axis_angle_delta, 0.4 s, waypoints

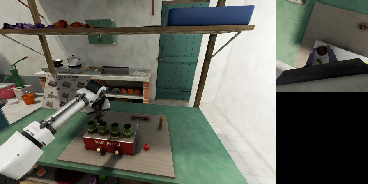R 681 419 154, 32 31 -89, 69 -73 -1, 31. Base. Head 20 24. Camera 257 32 540, 86 31 -41, 34 -94 0

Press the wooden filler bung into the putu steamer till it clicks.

position: 0.0 0.0 -1.8; rotation: -0.42 -0.91 0.00 0.7; gripper: 2.3
base: 0.0 0.0 0.0
